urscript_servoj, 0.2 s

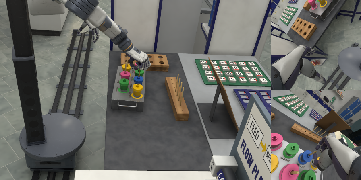R joints -50 103 9 122 17 -49 107, 442 -435 168, 7 -3 -100, 91 -41 7, 7, tips 17 31 106, 18 63 108, 7 44 72, -10 41 63, -21 40 56. L joints 14 36 -61 139 18 -94 37, 267 82 130, -23 18 -96, -78 55 29, 96, tips 15 12 123, 21 -106 124, 4 -106 125, -13 -107 122, -28 -104 102. Torso joints 849. Base. Camera -28 -1654 953, 29 77 -57, 95 -30 7
servoj([-0.8764, 1.7917, 0.1523, 2.1234, 0.3032, -0.8500, 1.8609]) # right
rq_move(236) # right
set_thumb([0.017, 0.031, 0.106]) # right
set_index([0.018, 0.063, 0.108]) # right
set_middle([0.007, 0.044, 0.072]) # right
set_ring([-0.010, 0.041, 0.063]) # right
set_little([-0.021, 0.040, 0.056]) # right
servoj([0.2459, 0.6290, -1.0642, 2.4218, 0.3173, -1.6489, 0.6438]) # left
rq_move(0) # left
set_thumb([0.015, 0.012, 0.123]) # left
set_index([0.021, -0.106, 0.124]) # left
set_middle([0.004, -0.106, 0.125]) # left
set_ring([-0.013, -0.107, 0.122]) # left
set_little([-0.028, -0.104, 0.102]) # left
set_torso([0.849])
set_base([0.000, 0.000, 0.0000])

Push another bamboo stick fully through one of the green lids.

servoj([-0.6286, 1.6749, 0.0501, 2.1666, 0.4286, -0.9061, 1.6400]) # right
set_thumb([0.018, 0.031, 0.106]) # right
set_middle([0.006, 0.044, 0.073]) # right
set_ring([-0.010, 0.041, 0.065]) # right
set_little([-0.021, 0.040, 0.058]) # right
servoj([0.2462, 0.6274, -1.0651, 2.4244, 0.3162, -1.6532, 0.6449]) # left
set_torso([0.848])
set_base([0.000, 0.000, 0.0001])
